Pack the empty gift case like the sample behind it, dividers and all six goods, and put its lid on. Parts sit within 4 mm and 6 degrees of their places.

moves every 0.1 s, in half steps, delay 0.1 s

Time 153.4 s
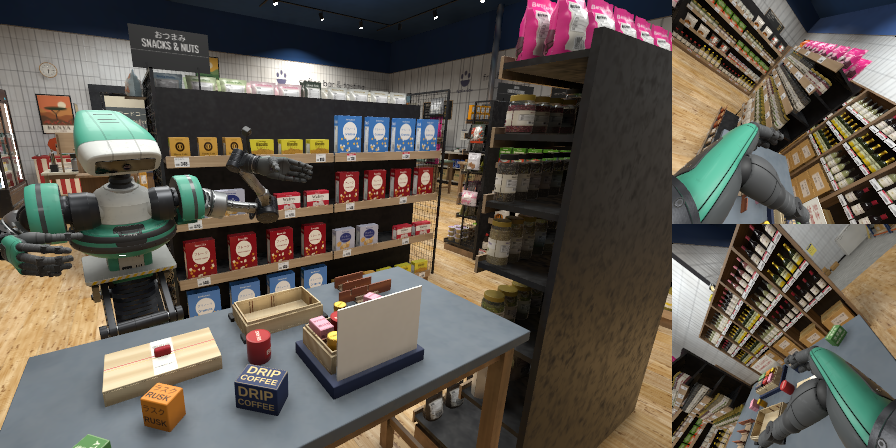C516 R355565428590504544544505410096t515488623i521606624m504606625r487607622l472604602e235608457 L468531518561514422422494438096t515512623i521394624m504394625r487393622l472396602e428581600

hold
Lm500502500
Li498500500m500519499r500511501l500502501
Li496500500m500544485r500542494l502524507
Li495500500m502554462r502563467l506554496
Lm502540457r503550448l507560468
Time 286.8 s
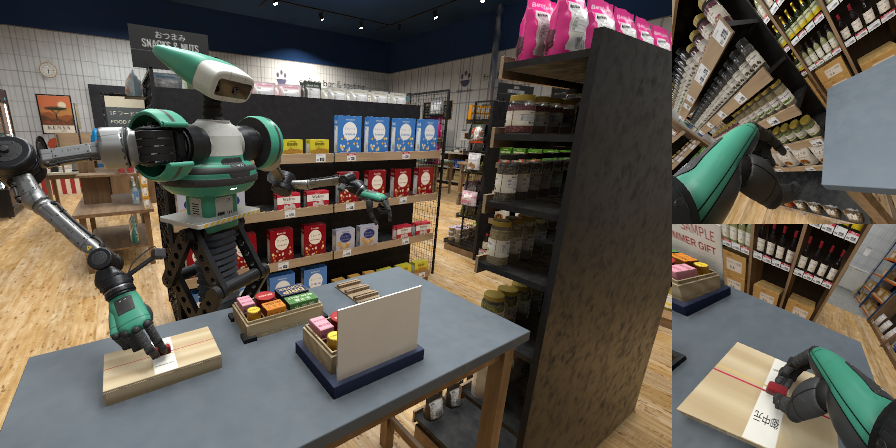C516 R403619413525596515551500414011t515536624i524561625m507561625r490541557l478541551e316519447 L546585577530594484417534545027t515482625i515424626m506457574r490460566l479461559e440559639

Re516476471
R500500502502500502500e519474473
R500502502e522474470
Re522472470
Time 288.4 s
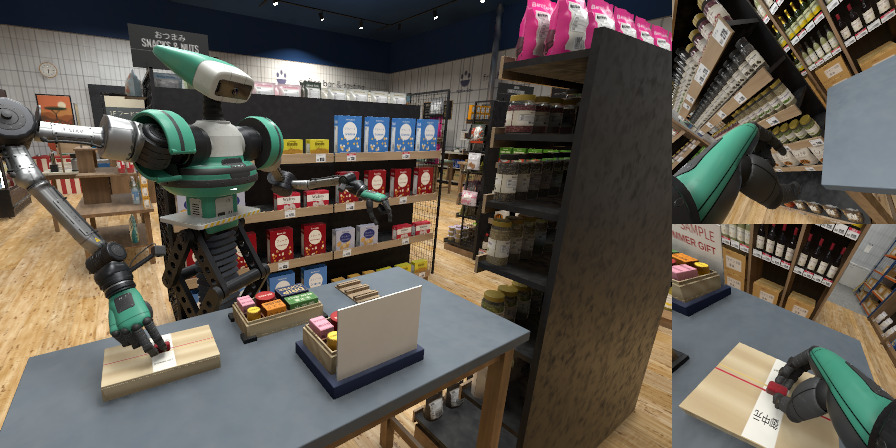C516 R403614413526596515550500414011t516536624i524561625m505561624r490543556l478542551e329498433 L546585577530594484417534545027t515482625i515424626m506457574r490460566l479461559e441559639

R510410510500482500500
R522422523500462500500
R535452531500446500500i498489496m500490496
R540480534500438500500
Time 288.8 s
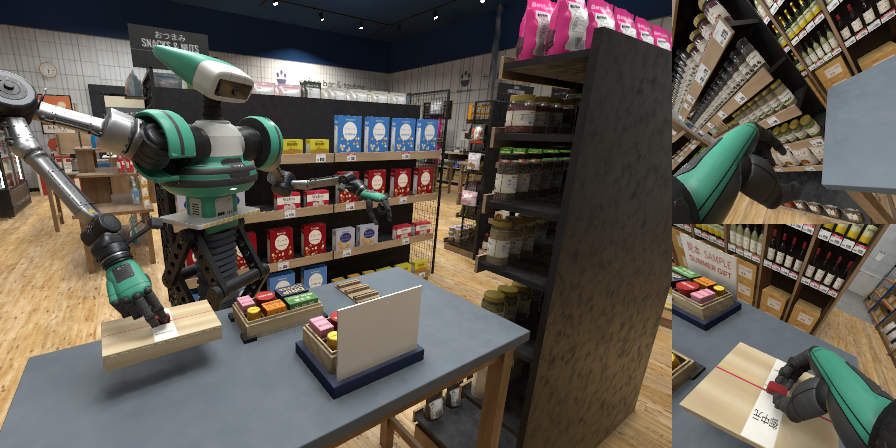C516 R406597416522596519565500424011t516536624i524561625m505561624r490543556l478542551e328486439 L546585577530594484417534545027t515482625i515424626m506457574r490460566l479461559e441559639

R544494537500432500500
R543498539500432498500
R543498539500432498500
R543498539500432500500
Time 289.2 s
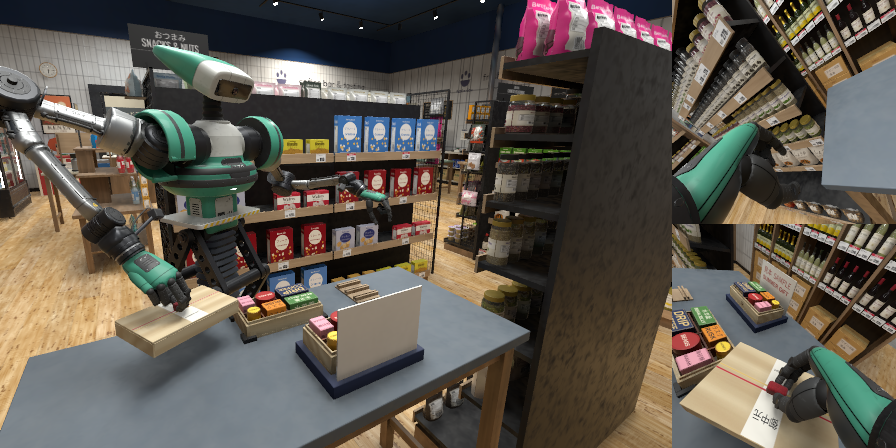C516 R414596425511596527593500462011t516536624i523561625m505561625r490543556l478542551e333489433 L546585577530594484417534545027t515482625i515424626m506457574r490460566l479461559e441559639

R545496539498432500500e532534461
R545498541498432500500t501520492i499489496m500491496
R545498539500434500500
R543498539500434500500
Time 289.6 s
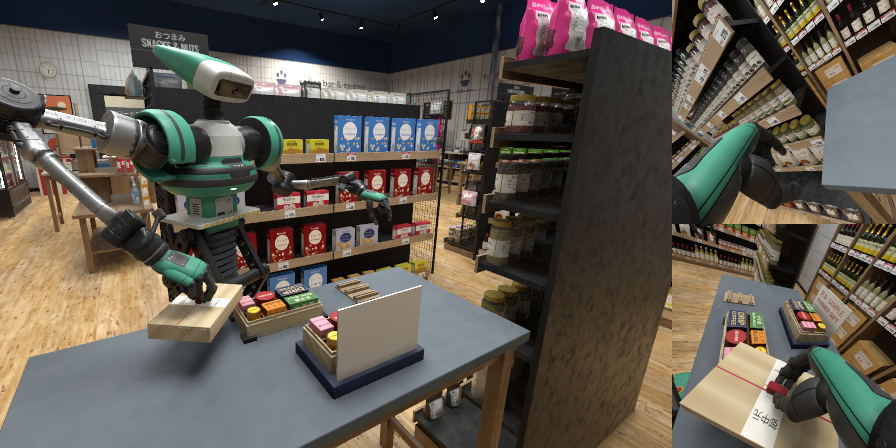C516 R423596433496596528599500511011t515535624i523561625m506561625r490543556l478542551e341497424 L546585577530594484417534545027t515482625i515424626m506457574r490460566l479461559e440559639

R543496539500432498500
R543498541500432500500
R545498541500432500500
R545498541498434500500
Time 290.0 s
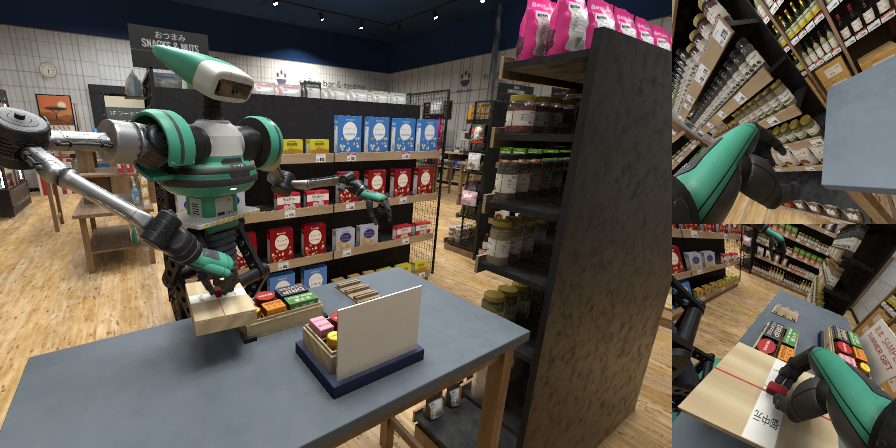C516 R433596443482596523579500561011t515535624i523561625m506561625r490543556l478542551e350515418 L546585577530594484417534545027t515482625i515424626m506457574r490460566l479461559e440559639

R545496541498434500500
R545496541500432500500e589592493
R543498543500432500500
R543498543498432500500
